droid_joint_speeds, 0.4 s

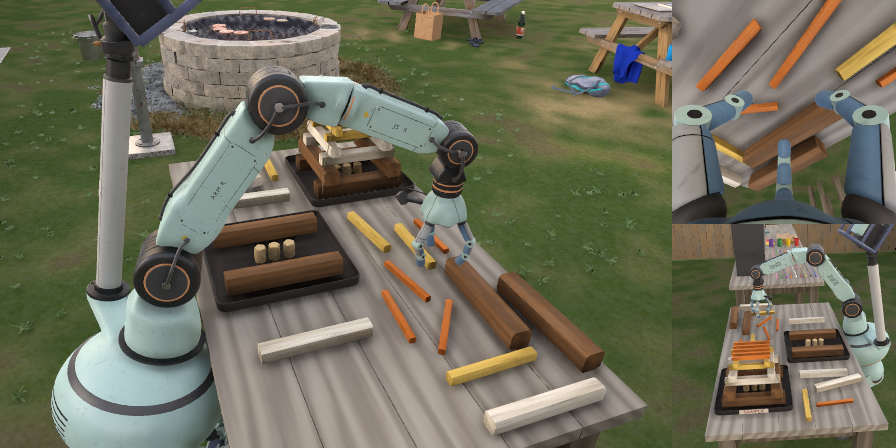R joints 24 17 83 6 68 -29, 483 -200 117, -1 1 -100, 100 5 -1, 79, tips 0 -47 146, 41 24 146, -41 24 146. Torso joints 80. Base. Camera -246 -858 763, 49 70 -52, 82 -57 2

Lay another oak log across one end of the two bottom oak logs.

[0.16, 0.65, -0.99, 0.03, 0.36, 0.58, 0.44, 0.000, 0.000, 0.000, 0.000, 0.000, 0.000, 0.000, 0.000, 0.000, 0.000, 0.000, 0.000, 0.000]
